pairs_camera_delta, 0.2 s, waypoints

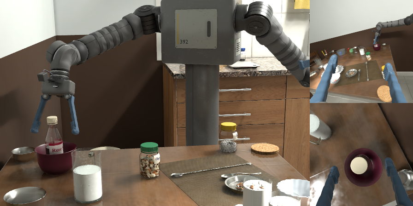R -321 88 1384, -5 99 -16, -98 -2 18, 124. L 552 -152 1483, -92 18 -36, -32 22 92, 124. Camera 515, -2 -98 -21

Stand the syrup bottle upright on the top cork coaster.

R: position x=-2 y=+33 z=-6 rotation rx=-0.4 ry=+0.0 rz=+0.2 | L: position x=+1 y=+0 z=+0
